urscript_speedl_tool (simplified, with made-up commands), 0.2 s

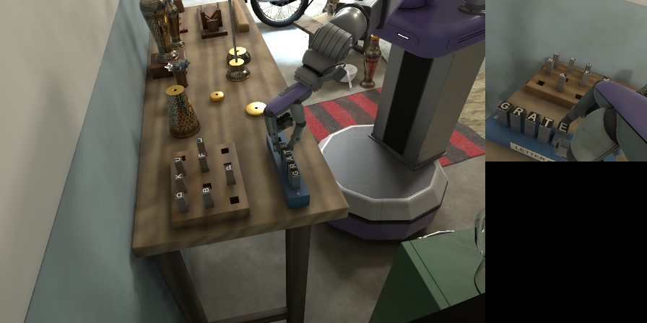R 46 495 565, 0 91 -42, -99 -5 -13, 0, tips 15 35 121, 16 65 123, 7 33 70, -8 29 65, -17 31 57. Base. Camera 564, -6 69 72, 100 9 0

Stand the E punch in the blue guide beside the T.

speedl(in_tool([0.030, 0.012, -0.066, 0.00, 0.00, 0.00]), a=5)
rq_move(247)
set_thumb([0.000, -0.009, 0.001])
set_index([0.000, 0.001, 0.000])
set_middle([0.000, 0.000, 0.000])
set_ring([0.000, 0.000, 0.000])
set_little([0.000, 0.000, 0.000])
set_base([0.000, 0.000, 0.00])
